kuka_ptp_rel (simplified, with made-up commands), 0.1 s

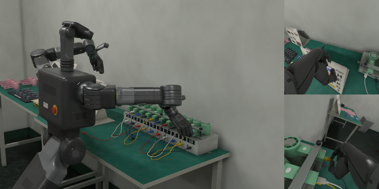R joints 94 38 -111 96 -121 98 -17, 530 -296 99, 33 -4 -94, -11 -99 0, 0, tips 15 37 105, 18 55 109, 6 45 63, -10 42 56, -22 42 51. L joints 137 75 -117 105 -103 83 -97, 473 427 321, 14 -26 -96, -65 -75 10, 13, tips 17 -27 107, 17 -67 108, 7 -43 74, -10 -40 66, -22 -40 59. Torso joints 296. Base. Camera -779 -1541 776, 61 76 -25, 78 -62 1

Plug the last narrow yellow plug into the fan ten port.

R: PTP_REL {A1 0.24, A2 0.48, A3 -0.37, A4 1.07, A5 -0.85, A6 -0.43, A7 -0.52}
R: GRIP(1.7)
R: SET_thumb({thumb_x 0.0, thumb_y -1.1, thumb_z 0.6})
R: SET_index({index_x 0.0, index_y 1.3, index_z 0.1})
L: GRIP(13.5)
